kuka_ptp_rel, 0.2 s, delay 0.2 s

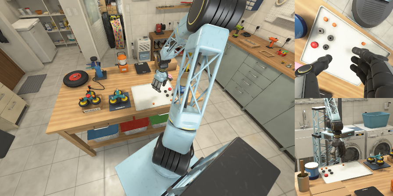R joints 57 29 26 115 -19 40 -118, 536 -338 1016, 0 1 -100, -16 99 1, 57, tips 0 -48 176, 30 32 178, 0 32 178, -30 32 178. Torso joints 563. Camera 4 160 1710, 54 -37 -76, -56 -83 0

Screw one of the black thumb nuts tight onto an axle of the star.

PTP_REL {A1 1.83, A2 2.59, A3 -0.71, A4 -0.73, A5 -1.63, A6 -1.62, A7 -3.32}
GRIP(41.5)
SET_thumb({thumb_x 0.0, thumb_y 0.1, thumb_z -0.4})
SET_index({index_x 0.0, index_y -1.2, index_z -0.5})
